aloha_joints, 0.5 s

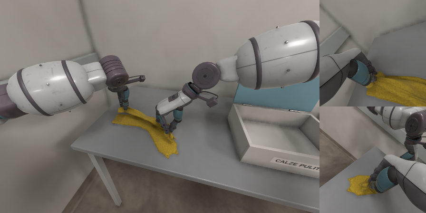R joints -17 129 46 121 122 -33 -30, 621 -115 880, 0 0 -100, 25 97 0, 0, tips 20 48 153, 30 61 155, 5 61 153. L joints 121 36 -82 104 50 -88 77, 824 69 880, 1 1 -100, -98 -18 -1, 0, tips 22 -48 154, 31 -65 155, 7 -61 154. Torso joints 282. Base. Head -10 35. Camera 264 -16 1248, 81 -14 -57, -18 -98 0
[2.113, 0.621, -1.433, 1.817, 0.881, -1.537, 1.347, 0.00, 0.022, -0.048, 0.154, 0.031, -0.065, 0.155, 0.007, -0.061, 0.154, -0.293, 2.258, 0.802, 2.114, 2.137, -0.577, -0.518, 0.00, 0.020, 0.048, 0.153, 0.030, 0.061, 0.155, 0.005, 0.061, 0.153, 0.282, 0.000, 0.000, 0.000, -0.177, 0.609]

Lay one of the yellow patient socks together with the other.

[2.053, 0.669, -1.466, 1.859, 0.823, -1.488, 1.376, 0.00, 0.026, -0.085, 0.136, 0.029, -0.037, 0.143, 0.007, -0.051, 0.148, -0.330, 2.306, 0.727, 2.159, 2.034, -0.444, -0.446, 0.00, 0.026, 0.084, 0.136, 0.028, 0.036, 0.142, 0.007, 0.052, 0.148, 0.282, 0.000, 0.000, 0.000, -0.178, 0.609]
